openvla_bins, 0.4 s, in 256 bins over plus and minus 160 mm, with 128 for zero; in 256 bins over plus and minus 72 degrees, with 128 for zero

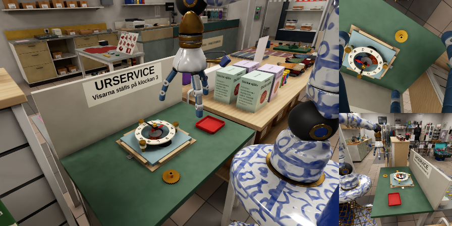R 57 -40 556, 3 87 49, -72 36 -60, 142, tips 0 -82 147, 71 41 147, -71 41 147. Base. Camera 549, -2 -87 -49

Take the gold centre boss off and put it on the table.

119 117 146 129 166 149 219 128 139 128 119 122 128 137 122 128 128 128 128
